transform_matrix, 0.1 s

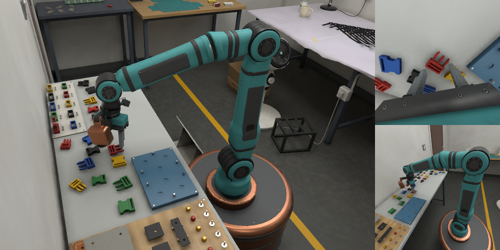R 534 -268 891, 10 7 -99, -44 90 2, 55. Base. Camera 1007 482 1632, -61 -51 -60, -66 75 4
matrix: -0.891 -0.443 0.099 0.534 -0.438 0.896 0.069 -0.268 -0.120 0.018 -0.993 0.891; gripper: 0.055
base: 0.000 0.000 0.000

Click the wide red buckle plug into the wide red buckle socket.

matrix: -0.988 0.010 -0.151 0.541 0.009 1.000 0.007 -0.269 0.151 0.006 -0.988 0.895
